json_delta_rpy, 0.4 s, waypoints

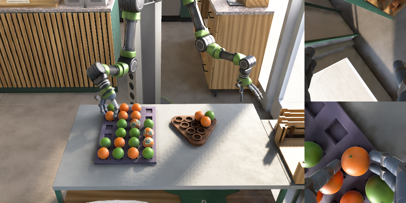R 385 -598 807, 21 -12 -97, -94 -28 -17, 46, tips 0 -32 146, 12 31 147, -12 31 147. L 687 221 704, 57 0 -82, -82 0 -57, 126, tips 0 75 145, 12 -74 147, -12 -74 147. Camera 1500 -1181 1781, -64 50 -59, 62 79 -1

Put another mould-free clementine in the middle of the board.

{"right": {"position": {"x": 1.9, "y": 1.9, "z": 9.2}, "grip": 0.23, "thumb": {"thumb_x": 0.0, "thumb_y": 7.1, "thumb_z": -2.0}, "index": {"index_x": 0.0, "index_y": -6.3, "index_z": -1.3}, "middle": {"middle_x": 0.0, "middle_y": -5.1, "middle_z": -1.0}}, "left": {"position": {"x": 0.0, "y": 0.1, "z": 0.0}}}
